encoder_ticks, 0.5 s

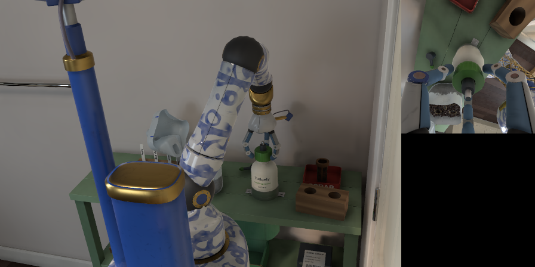R joints 46 28 41 108 -23 53 -170, 482 -99 164, 0 0 -100, -100 7 0, 62, tips 0 -39 146, 34 20 146, -34 20 146. Torso joints 537. Base. Camera -772 -336 900, 84 30 -45, 29 -95 -10
2571,2362,2518,3273,1790,2650,112,62,0,-39,146,34,20,146,-34,20,146,537,0,0,2048

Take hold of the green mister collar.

2589,2371,2544,3272,1771,2655,174,39,0,-25,144,20,12,143,-21,12,143,536,0,0,2048
